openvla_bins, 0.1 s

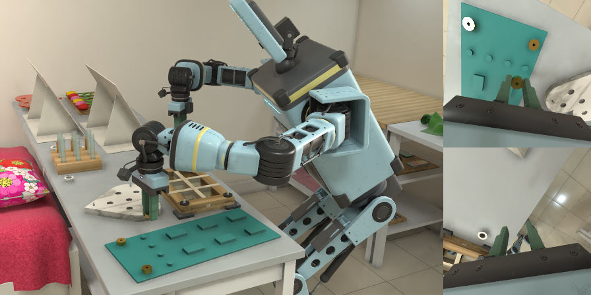R -153 -60 2005, -2 94 35, 35 -32 88, 36. L -185 171 1398, -4 94 33, -59 -29 75, 24. Base. Camera 727, 3 -94 -34

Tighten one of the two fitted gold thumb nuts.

122 136 110 129 119 124 83 137 121 147 129 113 123 1 128 128 128
